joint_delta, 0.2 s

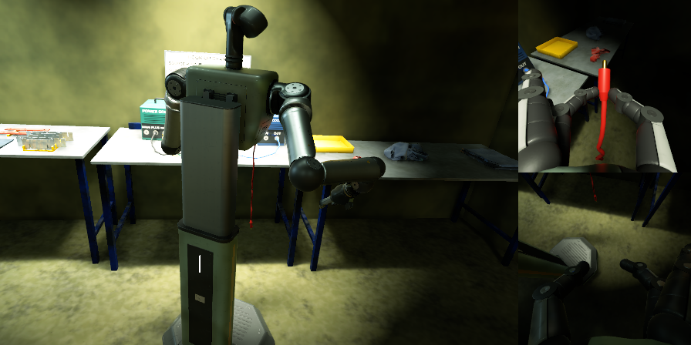R joints -67 19 64 124 -80 13 99, 140 -406 1017, 45 49 -75, 74 -67 1, 43, tips 0 -31 144, 23 101 131, 0 30 146, -23 100 131. L joints 10 23 -10 136 -58 -43 153, 524 40 1220, 71 -61 -35, -65 -76 0, 10, tips 0 13 144, 23 -88 140, 0 -14 146, -23 -85 143. Torso joints 906. Base. Camera -1075 -566 1669, 85 33 -41, 39 -92 7

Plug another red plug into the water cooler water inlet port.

R500500500500500500500501t500500500i500502498m500500500r500503497 L577473467479479485535490t500476487i500501501m500540474r500497498 B500500500
